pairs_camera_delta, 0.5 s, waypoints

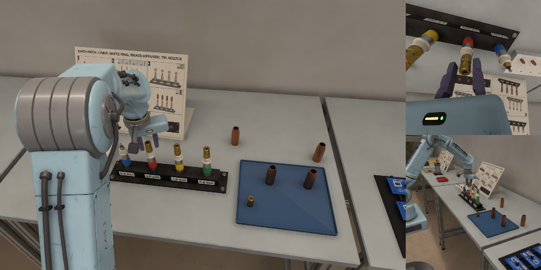R -171 31 794, 3 72 69, -96 21 -18, 30. Base. Camera 717, -3 -71 -70

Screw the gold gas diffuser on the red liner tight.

position x=+9 y=+7 z=-8 rotation rx=-1.8 ry=-45.2 rz=-44.4 | base forward=+0 left=+0 turn_left=+0.0
